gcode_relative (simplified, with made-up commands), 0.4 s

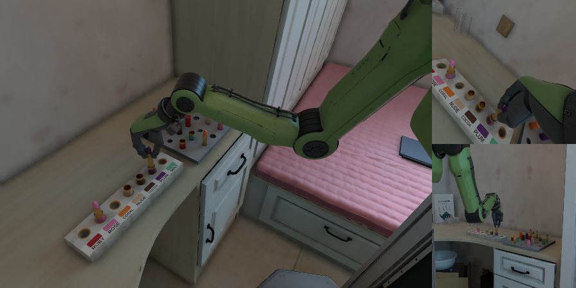R 570 -212 101, 0 0 -100, 98 -18 0, 7, tips 15 36 124, 24 56 125, 6 59 125, -10 43 56. Camera 370 276 601, 5 -74 -67, -99 -12 6

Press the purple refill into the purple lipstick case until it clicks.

G91 G1 X0.2 Y0.3 Z-6.5 A0.0 B0.0 C0.0 S0.0
